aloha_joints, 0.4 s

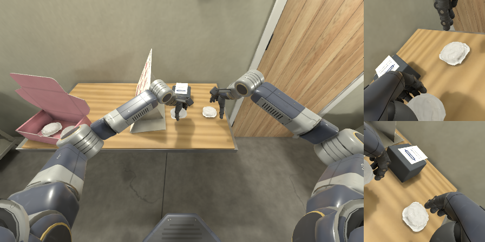R joints 43 76 -77 87 59 -68 30, 597 -171 906, -1 3 -100, 97 22 -1, 96, tips 15 -11 123, 21 105 124, 4 105 126, -13 106 121, -27 100 104. L joints 17 67 -71 73 49 -65 27, 608 2 858, -2 -5 -100, -90 43 0, 68, tips 16 -6 124, 21 -89 126, 4 -90 125, -13 -86 122, -28 -86 109. Torso joints 507. Base. Head 0 49. Camera 113 -1 1365, 66 0 -75, 0 -100 0
[0.304, 1.168, -1.240, 1.279, 0.849, -1.133, 0.470, 0.71, 0.016, -0.006, 0.124, 0.021, -0.089, 0.126, 0.004, -0.090, 0.125, -0.013, -0.086, 0.122, -0.028, -0.086, 0.109, 0.751, 1.330, -1.352, 1.511, 1.036, -1.185, 0.519, 1.00, 0.015, -0.011, 0.123, 0.021, 0.105, 0.124, 0.004, 0.105, 0.126, -0.013, 0.106, 0.121, -0.027, 0.100, 0.104, 0.507, 0.000, 0.000, 0.000, -0.001, 0.852]

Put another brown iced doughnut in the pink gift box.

[0.596, 1.122, -1.299, 1.688, 0.795, -1.320, 0.619, 0.69, 0.015, -0.009, 0.124, 0.021, -0.090, 0.126, 0.004, -0.089, 0.125, -0.012, -0.085, 0.122, -0.028, -0.087, 0.109, 0.513, 1.342, -1.307, 1.049, 1.119, -1.034, 0.283, 1.00, 0.015, -0.011, 0.124, 0.021, 0.104, 0.125, 0.004, 0.105, 0.126, -0.013, 0.106, 0.121, -0.028, 0.103, 0.103, 0.507, 0.000, 0.000, 0.000, 0.000, 0.852]
